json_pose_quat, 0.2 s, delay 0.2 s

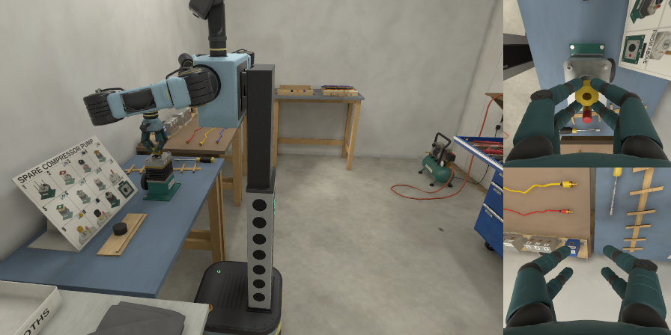R 369 -410 326, 32 -19 -93, 2 98 -19, 44, tips 19 -30 131, 19 30 131, -19 30 131, -19 -30 131. L 344 -6 218, 0 0 -100, 100 0 0, 9, tips 19 12 131, 19 -13 131, -19 -14 131, -19 13 131. Base. Camera -204 1111 667, 11 -90 -42, -99 -12 0
{"right": {"position": [0.369, -0.410, 0.326], "rotation": [0.164, -0.004, 0.982, -0.096], "gripper": 0.044, "thumb": [0.019, -0.030, 0.131], "index": [0.019, 0.030, 0.131], "middle": [-0.019, 0.030, 0.131], "ring": [-0.019, -0.030, 0.131]}, "left": {"position": [0.344, -0.006, 0.218], "rotation": [0.001, 0.707, 0.707, 0.001], "gripper": 0.009, "thumb": [0.019, 0.012, 0.131], "index": [0.019, -0.013, 0.131], "middle": [-0.019, -0.014, 0.131], "ring": [-0.019, 0.013, 0.131]}, "base": [0.000, 0.000, 0.000]}

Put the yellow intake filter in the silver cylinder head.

{"right": {"thumb": [0.019, -0.031, 0.131]}, "left": {"position": [0.344, -0.005, 0.215], "gripper": 0.000, "thumb": [0.019, 0.009, 0.130], "index": [0.019, -0.010, 0.130], "middle": [-0.019, -0.009, 0.129], "ring": [-0.019, 0.009, 0.129]}}
